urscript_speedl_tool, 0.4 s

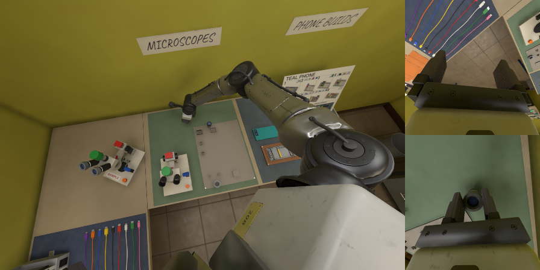R -109 823 437, -26 96 1, 9 1 100, 36. L -367 504 -237, 0 100 0, 64 0 77, 94. Base. Head -50 69. Camera 1646, 0 93 36, 100 0 0

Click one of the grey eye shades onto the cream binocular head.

speedl(in_tool([0.004, 0.001, -0.032, 0.00, 0.00, 0.00]), a=5) # right
rq_move(254) # right
speedl(in_tool([0.000, 0.000, 0.000, 0.00, 0.00, 0.00]), a=5) # left
rq_move(0) # left
set_base([0.000, 0.000, 0.000])
set_head([0.00, 0.00])
